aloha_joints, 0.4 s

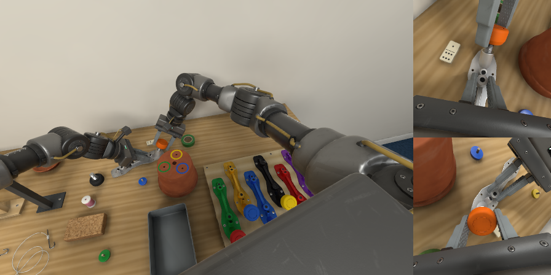R joints 69 14 -68 49 -74 6 145, 622 -67 35, -6 57 -82, 46 74 48, 47. L joints 78 16 -109 68 -30 17 -116, 615 11 8, 6 -64 -77, -100 -10 0, 19. Torso joints 746. Base. Camera 120 -34 624, 59 -28 -76, -44 -90 0
[1.361, 0.277, -1.896, 1.192, -0.531, 0.292, -2.030, 0.18, 1.205, 0.239, -1.191, 0.856, -1.297, 0.107, 2.534, 0.43, 0.746, 0.000, 0.000, 0.000]

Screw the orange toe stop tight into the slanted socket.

[1.360, 0.275, -1.897, 1.188, -0.531, 0.297, -2.032, 0.08, 1.202, 0.240, -1.187, 0.855, -1.292, 0.109, 2.527, 0.53, 0.746, 0.000, 0.000, 0.000]
